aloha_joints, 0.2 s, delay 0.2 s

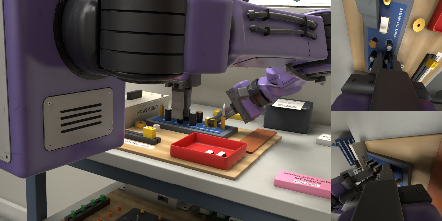R joints 89 26 71 59 -6 -70 21, 610 -42 39, -8 78 -62, 7 -62 -78, 0. L joints 112 10 56 75 -37 -81 -8, 555 36 52, 1 1 -100, -99 -10 -1, 26. Torso joints 680. Base. Camera -258 -519 288, 78 58 -23, 61 -79 5
[1.948, 0.174, 0.973, 1.317, -0.644, -1.422, -0.134, 0.28, 1.557, 0.454, 1.232, 1.033, -0.105, -1.222, 0.369, 0.00, 0.680, 0.000, 0.000, 0.000]

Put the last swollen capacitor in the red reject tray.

[1.976, 0.162, 0.986, 1.279, -0.587, -1.480, -0.139, 0.28, 1.543, 0.435, 1.221, 1.010, -0.118, -1.220, 0.361, 0.00, 0.679, 0.000, 0.000, 0.000]
